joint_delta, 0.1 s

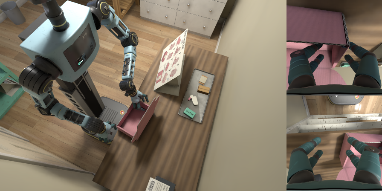R joints -24 6 3 126 15 -94 -88, 318 -235 103, 13 13 -98, -1 99 13, 61, tips 18 -38 131, 19 39 131, -19 38 131, -19 -39 131. L joints 27 23 -77 96 1 -72 -12, 416 43 51, 50 0 -86, 0 100 0, 55, tips 18 36 131, 19 -35 131, -19 -35 131, -19 35 131. Torso joints 859. Base. Camera 609 -398 1113, -19 43 -89, 91 41 0

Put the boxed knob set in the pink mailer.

R500500500500500500500499t500499500i500500500m500500500r500500500 L517521523599530413482515t500507500i500492500m500492500r500508500 B500500500
